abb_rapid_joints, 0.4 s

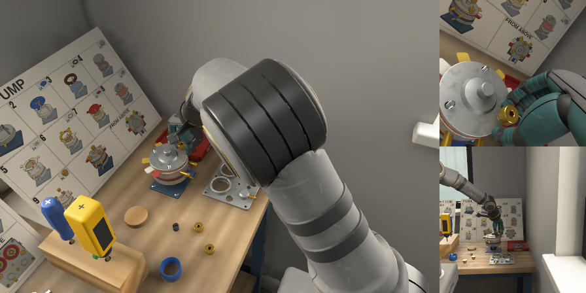R joints -4 30 -47 107 60 26 -53, 473 -263 101, -4 1 -100, 88 -48 -4, 21, tips 13 22 105, 20 56 105, 5 57 105. Torso joints 573. Base. Camera 143 204 638, 33 -64 -69, -90 -43 -3
MoveAbsJ [-4.3,30.4,-46.7,106.8,60.3,26.1,-52.7], vmax, fine, tool0;
g_MoveTo 21.1;
Set_thumb [13.2,22.5,104.6];
Set_index [20.3,55.7,104.7];
Set_middle [5.2,56.6,105.1];
Set_torso [572.8];
Set_base [0.0,0.0,0.0];

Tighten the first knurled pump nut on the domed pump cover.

MoveAbsJ [24.0,41.2,-29.2,81.9,61.3,68.4,-107.4], vmax, fine, tool0;
g_MoveTo 21.4;
Set_thumb [13.0,22.8,104.6];
Set_index [20.3,56.5,105.6];
Set_middle [5.4,55.8,105.1];
Set_base [0.0,0.1,0.0];
